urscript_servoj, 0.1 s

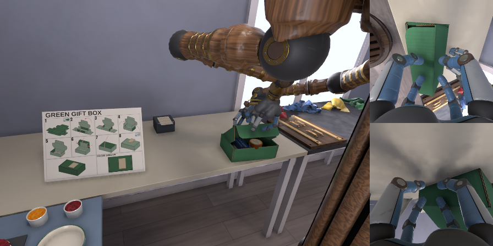R joints 40 65 -101 68 117 -76 -148, 653 -121 52, -39 59 -71, -86 3 50, 49, tips 0 -35 179, 34 0 179, -1 34 179, -35 0 179. L joints 15 87 -110 132 52 -87 -20, 481 -67 198, 40 -5 -92, 73 62 28, 60, tips 0 40 179, 40 0 179, 0 -40 178, -40 0 179. Torso joints 396. Base. Camera -253 598 632, 84 -32 -44, -34 -94 4
servoj([0.7011, 1.1416, -1.7666, 1.1909, 2.0371, -1.3327, -2.5801]) # right
rq_move(191) # right
set_thumb([0.000, -0.035, 0.179]) # right
set_index([0.034, 0.000, 0.179]) # right
set_middle([-0.001, 0.034, 0.179]) # right
set_ring([-0.035, 0.000, 0.179]) # right
servoj([0.2632, 1.5246, -1.9120, 2.3001, 0.9151, -1.5162, -0.3526]) # left
rq_move(177) # left
set_thumb([0.000, 0.040, 0.179]) # left
set_index([0.040, 0.000, 0.179]) # left
set_middle([0.000, -0.040, 0.178]) # left
set_ring([-0.040, 0.000, 0.179]) # left
set_torso([0.396])
set_base([0.000, 0.000, 0.0000])

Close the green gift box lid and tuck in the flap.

servoj([0.7009, 1.1399, -1.7675, 1.1910, 2.0359, -1.3303, -2.5813]) # right
rq_move(190) # right
set_thumb([0.000, -0.036, 0.179]) # right
set_middle([0.000, 0.035, 0.179]) # right
set_ring([-0.034, 0.000, 0.179]) # right
servoj([0.2076, 1.5048, -2.0218, 2.3320, 0.7205, -1.5818, -0.2274]) # left
rq_move(176) # left
set_index([0.041, 0.000, 0.179]) # left
set_middle([0.000, -0.040, 0.179]) # left
set_ring([-0.041, 0.000, 0.179]) # left
set_base([0.000, 0.000, 0.0001])
